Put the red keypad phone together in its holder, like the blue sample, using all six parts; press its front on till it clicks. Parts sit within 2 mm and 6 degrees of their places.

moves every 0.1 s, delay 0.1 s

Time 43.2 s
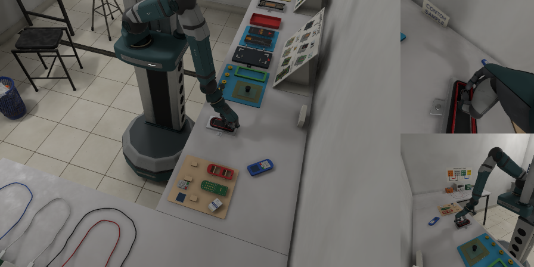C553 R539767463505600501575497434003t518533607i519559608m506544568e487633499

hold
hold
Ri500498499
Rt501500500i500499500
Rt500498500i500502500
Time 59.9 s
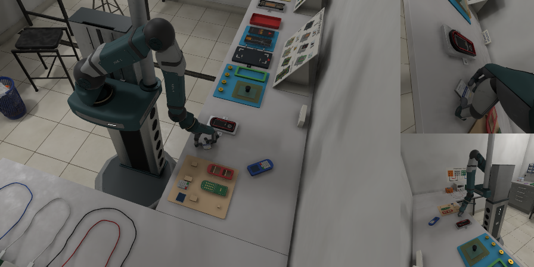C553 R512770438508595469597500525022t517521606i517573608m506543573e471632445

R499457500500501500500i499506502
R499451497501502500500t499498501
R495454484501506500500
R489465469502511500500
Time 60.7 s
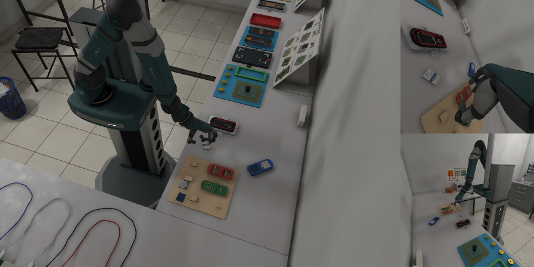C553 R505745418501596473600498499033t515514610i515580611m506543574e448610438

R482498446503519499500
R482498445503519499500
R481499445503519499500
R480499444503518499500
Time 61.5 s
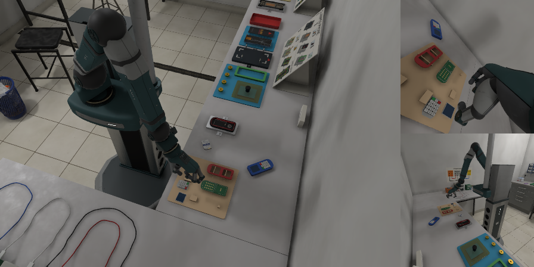C553 R492744379494599484587497452033t515514610i515580611m506543574e441611422

R478498442502517498500
R479499443502517498500
R479499443502516497500
R479499443502516497500
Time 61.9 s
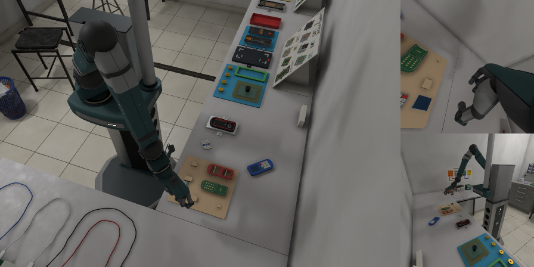C553 R484743356494599490573497432033t515514610i515580611m506543574e437614413

R478499444502515498500
R478498444502514498500
R478498444502514497500
R478498444501514497500
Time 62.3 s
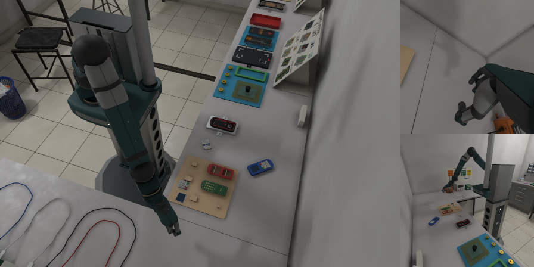C553 R476742331497600495555498417033t515514610i515580611m506543574e432620402

R478499445501513497500
R479498445501512497500
R479498446501512497500
R480498449501511497500
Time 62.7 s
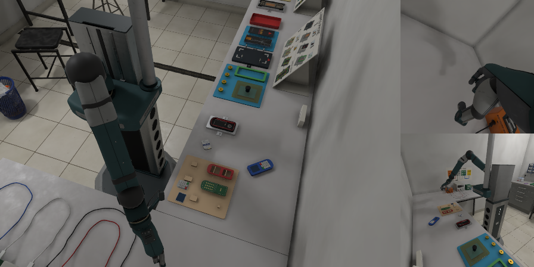C553 R469742312500600498542498409033t515514610i515580611m506543574e429626395

R483499457501509497500
R487499466500507498500
R492499481
hold
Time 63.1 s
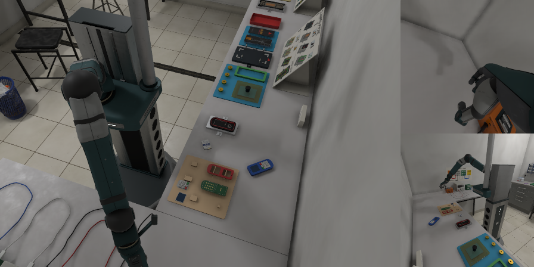C553 R464741296503600499530498405033t515514610i515580611m506543574e427634388

hold
R499500500500500500500
hold
hold
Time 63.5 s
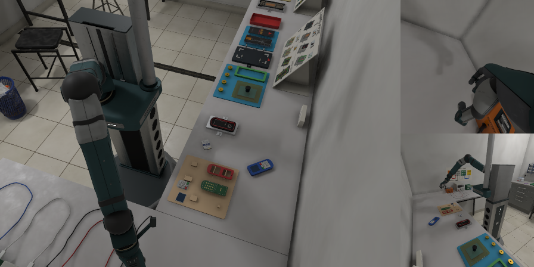C553 R463741295503600499530498405033t515514610i515580611m506543574e426634387

hold
B496500500
B490500500
B482500500
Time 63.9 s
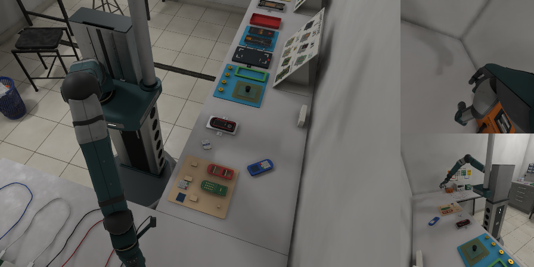C553 R463741295503600499530498405033t515514610i515580611m506543574e426634387

B475500500
R500500501 B467500500
B460500500
B453500500
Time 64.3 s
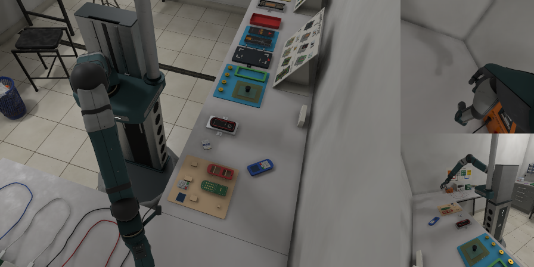C553 R466742306503600499530498405033t515514610i515580611m506543574e429634396

B448500500
B442500500
B437500500
B433500499
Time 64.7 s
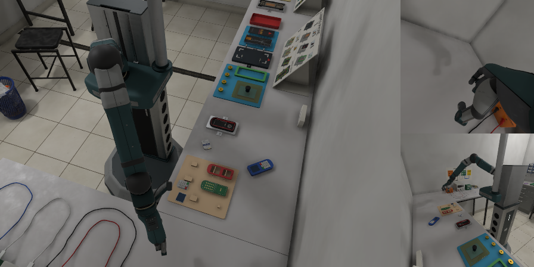C553 R473742327503600499530498405033t515514610i515580611m506543574e436634416

B430500499
B427500500
B425500500
B423500500
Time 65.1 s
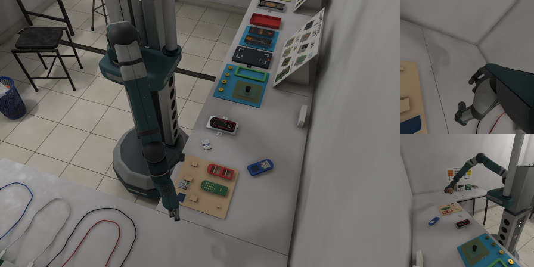C553 R483741355503600499530498405033t515514610i515580611m506543574e445634443

B423500499
B423500499
B425500499
B427500500
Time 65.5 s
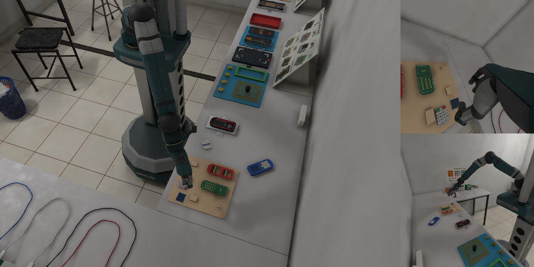C553 R492741384503600499530498405033t515514610i515580611m506543574e455634473

B429500500
B432500500
B437500500
B442500500
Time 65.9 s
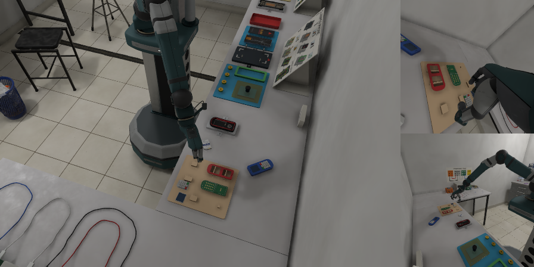C553 R501741412503600499530498405033t515514610i515580611m506543574e464634500

B448500500
B453500499
B460500500
B467500500
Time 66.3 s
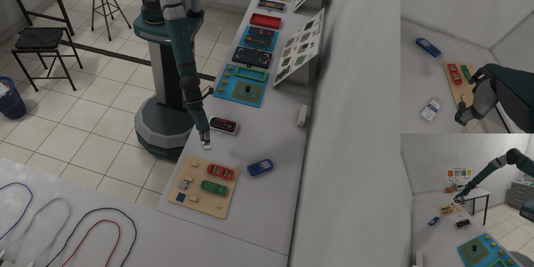C553 R508741431503600499530498404033t515514610i515580611m506543574e471634521

B474500500
B481500499
B489500500
hold
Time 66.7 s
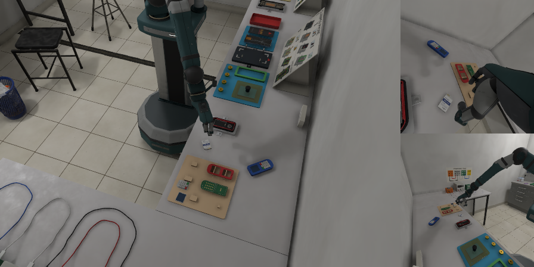C553 R511741441503600499529498404033t515514610i515580611m506543574e475634532

hold
hold
hold
R500516499
